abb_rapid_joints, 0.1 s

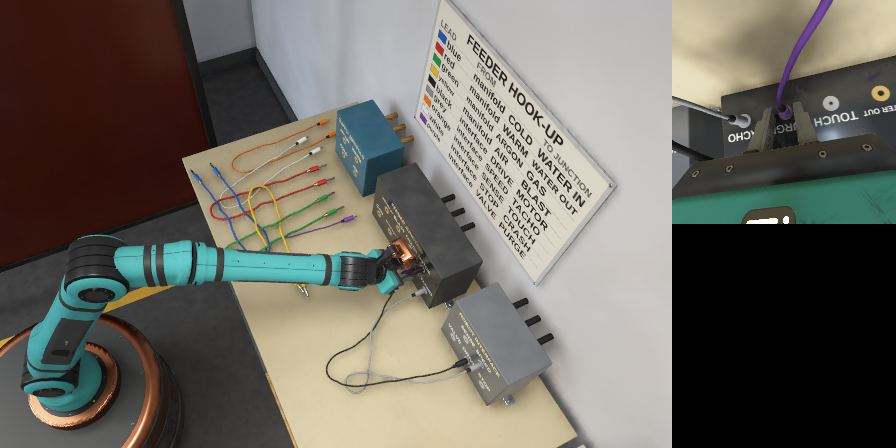R joints 29 25 85 32 23 -41, 951 -442 59, 75 -17 -64, 23 97 0, 26. Camera 374 -826 1352, 34 40 -85, 79 -62 3
MoveAbsJ [29.1,25.4,85.2,32.3,23.5,-40.6], vmax, fine, tool0;
g_MoveTo 26.1;

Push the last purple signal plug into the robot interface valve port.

MoveAbsJ [29.7,22.3,88.8,33.9,23.3,-42.5], vmax, fine, tool0;
